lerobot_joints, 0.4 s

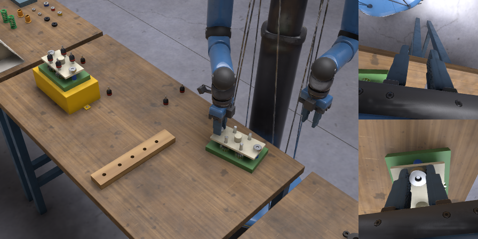R joints -18 -12 114 0 -102 -60, 347 -128 74, 0 0 -100, -98 21 0, 27. L joints -15 -28 134 0 -106 -10, 253 170 119, 0 0 -100, 43 90 0, 30. Torso joints 816. Base. Camera 1508 114 1215, -69 -24 -68, -32 95 0
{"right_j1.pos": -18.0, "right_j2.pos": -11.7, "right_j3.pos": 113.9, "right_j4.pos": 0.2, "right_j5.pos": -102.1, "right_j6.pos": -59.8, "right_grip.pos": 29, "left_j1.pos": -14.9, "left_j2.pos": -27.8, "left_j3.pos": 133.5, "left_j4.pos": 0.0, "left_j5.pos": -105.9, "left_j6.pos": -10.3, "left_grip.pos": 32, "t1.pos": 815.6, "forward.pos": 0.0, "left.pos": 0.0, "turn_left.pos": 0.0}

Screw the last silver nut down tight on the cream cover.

{"right_j1.pos": -18.2, "right_j2.pos": -11.8, "right_j3.pos": 113.9, "right_j4.pos": 0.0, "right_j5.pos": -102.0, "right_j6.pos": -8.7, "right_grip.pos": 0, "left_j1.pos": -14.9, "left_j2.pos": -27.8, "left_j3.pos": 133.5, "left_j4.pos": 0.0, "left_j5.pos": -105.9, "left_j6.pos": -10.3, "left_grip.pos": 32, "t1.pos": 815.6, "forward.pos": 0.1, "left.pos": 0.1, "turn_left.pos": 0.0}
